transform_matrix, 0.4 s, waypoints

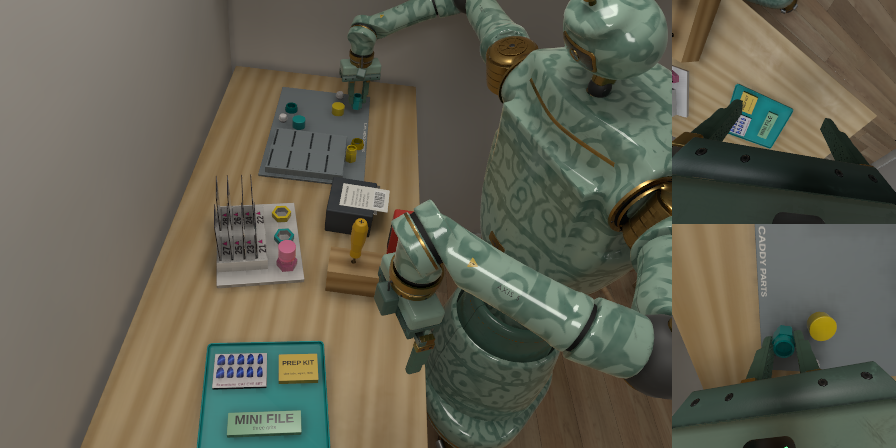R 253 -647 57, -2 1 -100, 99 -11 -2, 28. L 521 244 277, 0 0 -100, 0 100 0, 110. Base. Camera 788 605 955, -26 -63 -73, -95 30 8
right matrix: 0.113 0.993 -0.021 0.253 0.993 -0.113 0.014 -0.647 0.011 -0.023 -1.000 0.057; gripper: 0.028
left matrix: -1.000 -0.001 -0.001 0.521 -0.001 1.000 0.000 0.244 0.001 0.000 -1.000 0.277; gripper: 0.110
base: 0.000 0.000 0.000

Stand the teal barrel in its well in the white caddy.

right matrix: -0.011 1.000 -0.014 0.290 1.000 0.011 0.013 -0.596 0.013 -0.014 -1.000 0.097; gripper: 0.000
left matrix: -1.000 -0.001 0.000 0.522 -0.001 1.000 0.000 0.245 0.000 0.000 -1.000 0.278
